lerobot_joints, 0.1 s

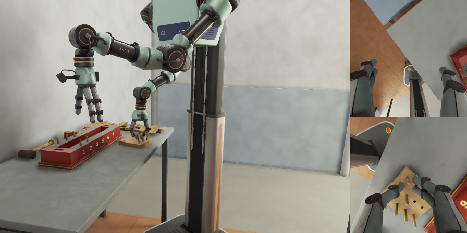R joints -44 0 109 1 -60 19, 164 -232 821, 9 2 -100, 94 -34 8, 14, tips 0 -17 146, 12 15 147, -12 15 147. L joints 38 -10 67 -8 -105 94, 601 155 1055, 0 0 -100, 0 -100 0, 126, tips 0 75 145, 12 -74 147, -12 -74 147. Torso joints 916. Base. Camera 923 969 1222, -63 -75 -20, -77 64 2
{"right_j1.pos": -44.3, "right_j2.pos": -0.2, "right_j3.pos": 109.3, "right_j4.pos": 1.2, "right_j5.pos": -59.8, "right_j6.pos": 19.3, "right_grip.pos": 11, "right_thumb_x.pos": 0.0, "right_thumb_y.pos": -16.6, "right_thumb_z.pos": 146.0, "right_index_x.pos": 11.5, "right_index_y.pos": 15.0, "right_index_z.pos": 146.7, "right_middle_x.pos": -11.5, "right_middle_y.pos": 14.6, "right_middle_z.pos": 146.6, "left_j1.pos": 38.1, "left_j2.pos": -10.1, "left_j3.pos": 66.9, "left_j4.pos": -8.2, "left_j5.pos": -105.3, "left_j6.pos": 94.2, "left_grip.pos": 100, "left_thumb_x.pos": 0.0, "left_thumb_y.pos": 75.1, "left_thumb_z.pos": 145.4, "left_index_x.pos": 11.5, "left_index_y.pos": -74.1, "left_index_z.pos": 146.5, "left_middle_x.pos": -11.5, "left_middle_y.pos": -74.1, "left_middle_z.pos": 146.5, "t1.pos": 916.3, "forward.pos": 0.0, "left.pos": 0.0, "turn_left.pos": 0.0}

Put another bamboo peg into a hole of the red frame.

{"right_j1.pos": -44.0, "right_j2.pos": -0.3, "right_j3.pos": 108.4, "right_j4.pos": 1.2, "right_j5.pos": -59.1, "right_j6.pos": 19.3, "right_grip.pos": 11, "right_thumb_x.pos": 0.0, "right_thumb_y.pos": -16.4, "right_thumb_z.pos": 145.9, "right_index_x.pos": 11.5, "right_index_y.pos": 14.9, "right_index_z.pos": 146.7, "right_middle_x.pos": -11.5, "right_middle_y.pos": 14.1, "right_middle_z.pos": 146.6, "left_j1.pos": 38.1, "left_j2.pos": -10.1, "left_j3.pos": 66.9, "left_j4.pos": -8.2, "left_j5.pos": -105.3, "left_j6.pos": 94.1, "left_grip.pos": 100, "left_thumb_x.pos": 0.0, "left_thumb_y.pos": 75.2, "left_thumb_z.pos": 145.4, "left_index_x.pos": 11.5, "left_index_y.pos": -74.1, "left_index_z.pos": 146.5, "left_middle_x.pos": -11.5, "left_middle_y.pos": -74.1, "left_middle_z.pos": 146.5, "t1.pos": 916.3, "forward.pos": 0.2, "left.pos": 0.0, "turn_left.pos": 0.0}
